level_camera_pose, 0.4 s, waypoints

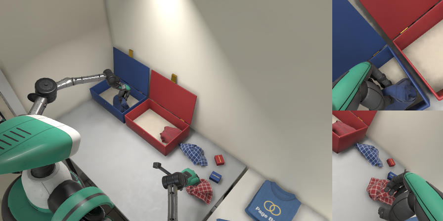R 73 1069 554, -1 100 0, 68 1 74, 36, tips 15 21 124, 21 72 125, 4 72 126, -13 73 122, -27 75 109. L -267 1093 1120, -17 97 -18, -67 -24 -70, 8, tips 9 -26 124, 22 -48 125, 7 -50 127, -12 -49 122, -28 -49 109. Base. Camera 1205, -1 73 69, 100 1 0
R518767388499600500568501574036t500500500i500500500m500500500r500500500l500500500 L433773530483597482433476430008t500500500i500500500m500500500r500500500l500500500 B500500500

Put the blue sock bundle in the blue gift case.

Ri500501500r499501500l500499500 L434776531483597482433476430000t510463486i497518491m498512493r500506497l500499500
